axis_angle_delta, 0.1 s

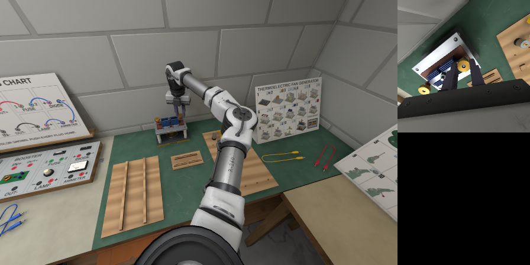R 874 -12 137, 0 0 -100, -27 -96 0, 24. Base. Camera 252 -13 592, 72 -11 -69, -15 -99 0

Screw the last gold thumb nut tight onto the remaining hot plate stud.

position: 0.0 0.0 0.0; rotation: 0.00 0.00 -1.00 4.6; gripper: 1.3
